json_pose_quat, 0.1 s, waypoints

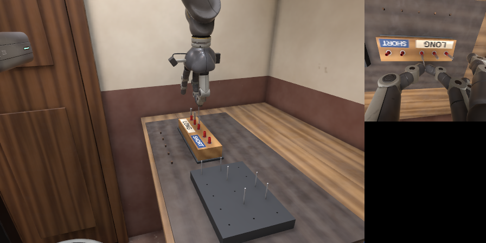R 642 87 173, 0 12 -99, 3 99 12, 0, tips 0 -12 175, 30 95 177, 0 9 177, -30 96 176. Camera 399 -584 397, 24 89 -40, 96 -27 -3
{"arm": {"position": [0.642, 0.087, 0.173], "rotation": [0.001, 0.013, 0.998, 0.061], "gripper": 0.000, "thumb": [0.000, -0.012, 0.175], "index": [0.030, 0.095, 0.177], "middle": [0.000, 0.009, 0.177], "ring": [-0.030, 0.096, 0.176]}}

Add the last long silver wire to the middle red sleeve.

{"arm": {"position": [0.641, 0.088, 0.167], "rotation": [0.004, 0.011, 0.998, 0.062], "thumb": [0.000, -0.007, 0.173], "index": [0.030, 0.094, 0.177], "middle": [0.000, 0.000, 0.174], "ring": [-0.030, 0.096, 0.175]}}
